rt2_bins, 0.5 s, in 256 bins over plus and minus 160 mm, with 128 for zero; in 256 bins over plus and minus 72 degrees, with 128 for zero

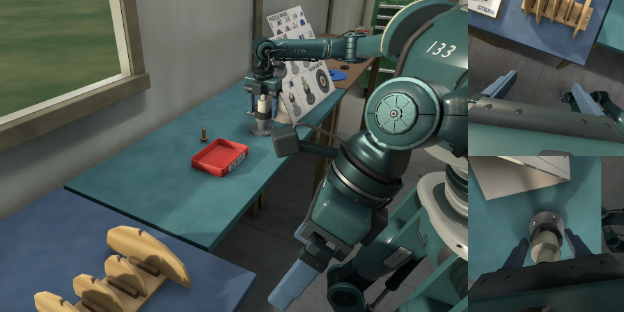R 416 -428 71, -3 -7 -100, -91 41 0, 72. L 334 353 221, 41 2 -91, -24 -96 -13, 110. Base. Camera 363 655 538, 12 -85 -51, -99 -14 -1

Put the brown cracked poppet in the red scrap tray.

0 137 132 183 128 126 139 87 128 128 128 128 128 128 0 128 128 128
